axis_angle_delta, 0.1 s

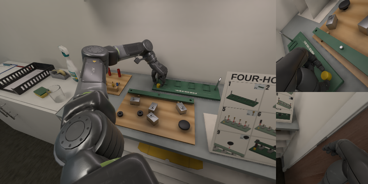R 347 -362 312, 0 0 -100, 100 0 0, 96, tips 15 -12 123, 21 106 124, 4 106 125, -13 107 122, -28 104 102. L 426 549 40, -2 -1 -100, -46 89 0, 13, tips 15 -27 124, 15 -66 125, 7 -45 63, -10 -43 56, -22 -42 51. Base. Head 62 39. Camera 70 77 496, 31 69 -66, 88 -47 -7

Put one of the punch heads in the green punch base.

right position: 0.0 0.0 0.0
left position: 0.0 0.0 0.7; gripper: 2.0; thumb: 0.0 0.7 0.0; index: 0.0 -0.8 0.0; middle: 0.0 0.2 0.7; ring: 0.0 0.1 0.4; little: 0.0 0.1 0.4
base: 0.0 0.0 0.0
head: -0.2 0.0
